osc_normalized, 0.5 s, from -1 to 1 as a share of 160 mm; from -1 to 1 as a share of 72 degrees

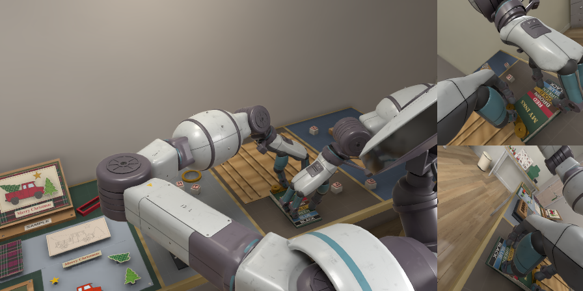R 582 -48 33, 24 1 -97, -3 100 1, 42, tips 22 26 154, 34 88 155, 9 89 154. L 691 -73 47, 0 -2 -100, 17 99 -2, 16, tips 23 -40 153, 33 -73 154, 9 -78 154. Base. Camera -238 490 819, 81 -29 -51, -37 -93 -5

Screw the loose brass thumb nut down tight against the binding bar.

[0.000, 0.000, 0.000, 0.000, 0.000, 0.000, 0.25, -0.006, 0.010, -0.005, 0.000, 0.004, -0.006, 0.000, 0.000, 0.000, 0.000, -0.002, -0.004, 0.004, 0.001, -0.657, 0.99, -0.005, -0.014, -0.007, -0.003, 0.006, 0.001, 0.000, 0.000, 0.000, 0.000, 0.000, 0.000]
